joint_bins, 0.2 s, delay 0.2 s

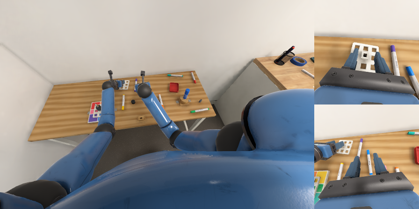R joints -25 14 110 -20 -76 -159, 624 -50 159, 78 -1 -62, -1 -100 0, 40. L joints -5 33 62 15 -45 161, 796 118 64, 75 -24 -62, -30 -95 0, 48. Torso joints 650. Base. Camera 96 -18 740, 50 -14 -86, -27 -96 0

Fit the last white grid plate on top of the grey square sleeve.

128 128 128 128 128 128 109 127 134 107 130 143 124 131 128 128 128 128
